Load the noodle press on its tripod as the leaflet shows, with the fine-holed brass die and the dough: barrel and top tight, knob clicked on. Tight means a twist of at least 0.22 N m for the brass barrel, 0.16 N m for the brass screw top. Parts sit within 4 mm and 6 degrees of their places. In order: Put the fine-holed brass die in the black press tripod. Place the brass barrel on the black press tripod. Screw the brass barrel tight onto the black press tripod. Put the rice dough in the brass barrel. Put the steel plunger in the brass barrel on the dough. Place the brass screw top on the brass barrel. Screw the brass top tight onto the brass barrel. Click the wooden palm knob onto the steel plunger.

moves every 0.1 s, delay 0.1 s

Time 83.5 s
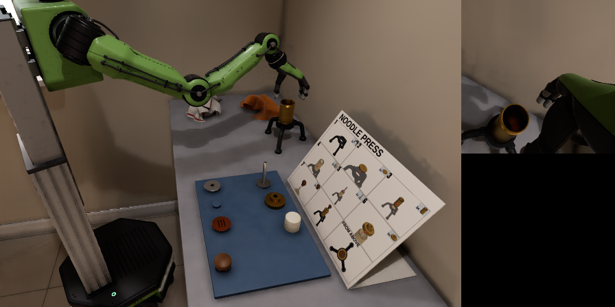C535 R552616511500600499599500513077t515501624i521593625m504592625r488593622e467596475

R500500502
hold
hold
hold
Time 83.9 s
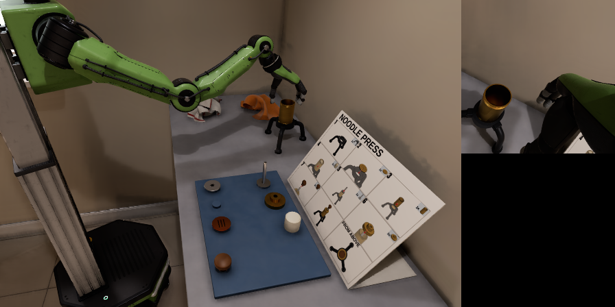C535 R548615502501600500600499509077t515501624i521593625m504592625r488593622e463596469

hold
R498498499500500500500
hold
hold
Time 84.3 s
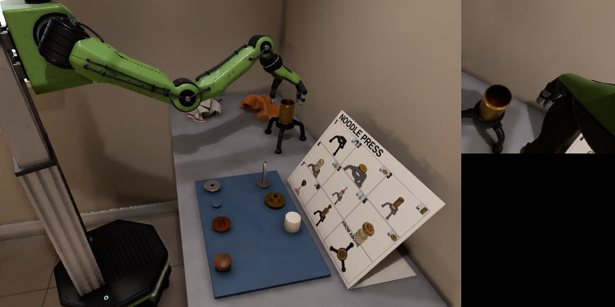C535 R547614501501600500600500509077t515501624i521593625m504592625r488593622e463596469

hold
hold
R500503490500504501500t500506500i500494500m500495500r500495500
R503509480500508502500
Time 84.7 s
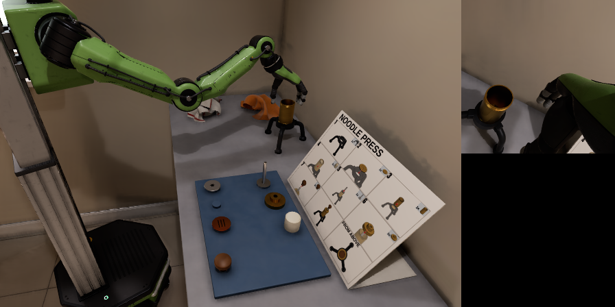C535 R548615502500600500600500509077t515501624i521593625m504592625r488593622e463596469

R505515467501513504500t500506500i500494500m500495500r500495500
R505516458501516504500t500502500i500499500m500499500r500496500
R504516454500517504500t500513500i500493500m500496500
R503515452500518503500t500502500i500498500m500497500
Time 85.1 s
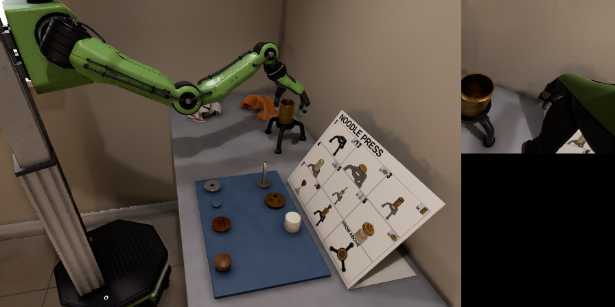C535 R550620490496600501600504493065t515507624i521586625m504587625r488586622e464596463

R502515452500518503500t500511499i500493500m500496500
R501514451500518502500t500496500i500502500m500499500
R500513450500519502500
R499512450499519502500m500501500
